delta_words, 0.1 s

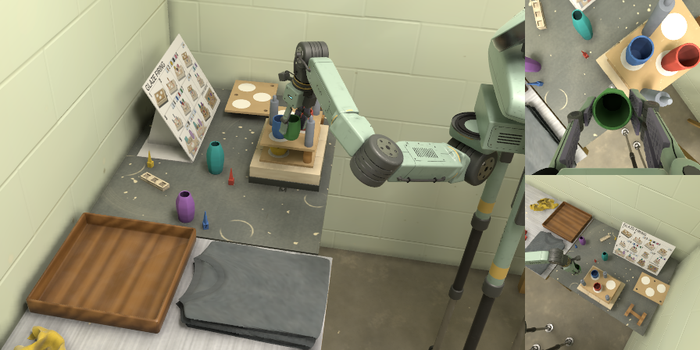R 112 913 1505, -15 97 17, 74 0 67, 53. Base. Camera 1158, 2 59 81, 100 -3 0

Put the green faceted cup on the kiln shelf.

R left 18 up 30 away 52 ccw 14 tipleft 1 close 10 B500500500
